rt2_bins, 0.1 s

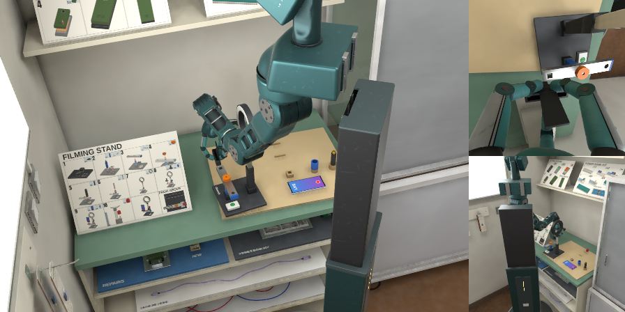R 442 -317 162, -8 17 -98, -9 98 18, 19, tips 0 -17 150, 13 8 149, -19 11 152. Base. Camera -242 1002 1375, 33 -70 -64, -93 -37 -7

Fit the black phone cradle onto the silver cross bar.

0 126 129 126 128 129 132 247 128 128 128 128 128 128 128 128 128 128 128 128
